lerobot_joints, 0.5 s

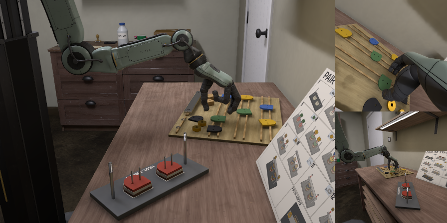R joints -18 6 98 -11 -69 17, 602 147 63, 0 -1 -100, 100 2 0, 62, tips 19 15 149, 31 96 150, 8 97 150, -13 48 80. Torso joints 751. Base. Camera 737 -925 452, -27 90 -35, 96 28 -2
{"j1.pos": -17.7, "j2.pos": 5.9, "j3.pos": 98.4, "j4.pos": -11.0, "j5.pos": -68.9, "j6.pos": 17.3, "grip.pos": 54, "thumb_x.pos": 19.3, "thumb_y.pos": 15.2, "thumb_z.pos": 148.6, "index_x.pos": 30.8, "index_y.pos": 96.4, "index_z.pos": 150.1, "middle_x.pos": 8.3, "middle_y.pos": 97.2, "middle_z.pos": 149.9, "ring_x.pos": -13.3, "ring_y.pos": 48.5, "ring_z.pos": 79.7, "t1.pos": 751.0, "forward.pos": 0.0, "left.pos": 0.0, "turn_left.pos": 0.0}

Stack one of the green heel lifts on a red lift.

{"j1.pos": -17.5, "j2.pos": 5.6, "j3.pos": 97.2, "j4.pos": -10.9, "j5.pos": -67.3, "j6.pos": 17.2, "grip.pos": 55, "thumb_x.pos": 19.5, "thumb_y.pos": 14.8, "thumb_z.pos": 148.6, "index_x.pos": 30.8, "index_y.pos": 95.9, "index_z.pos": 150.1, "middle_x.pos": 8.2, "middle_y.pos": 97.6, "middle_z.pos": 149.9, "ring_x.pos": -13.3, "ring_y.pos": 48.5, "ring_z.pos": 79.8, "t1.pos": 751.0, "forward.pos": 0.0, "left.pos": 0.0, "turn_left.pos": 0.0}
